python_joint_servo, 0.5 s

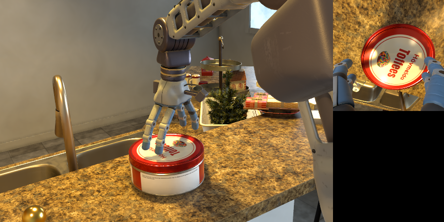R joints 3 18 97 3 61 -119, 762 -12 102, 6 5 -100, -43 90 2, 126, tips 18 -83 141, 18 82 142, -18 83 142, -18 -83 141. Torso joints 516. Camera 29 419 477, 82 -47 -34, -51 -86 -5
arm.servo_j([0.045, 0.320, 1.697, 0.057, 1.071, -2.085])
arm.gripper.move(0.126)
arm.move_thumb(0.018, -0.083, 0.141)
arm.move_index(0.018, 0.082, 0.142)
arm.move_middle(-0.018, 0.083, 0.142)
arm.move_ring(-0.018, -0.083, 0.141)
torso.move(0.516)

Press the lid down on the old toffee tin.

arm.servo_j([-0.014, 0.331, 1.698, 0.002, 1.106, -2.002])
arm.move_thumb(0.018, -0.070, 0.147)
arm.move_index(0.018, 0.073, 0.147)
arm.move_middle(-0.018, 0.073, 0.146)
arm.move_ring(-0.018, -0.072, 0.147)
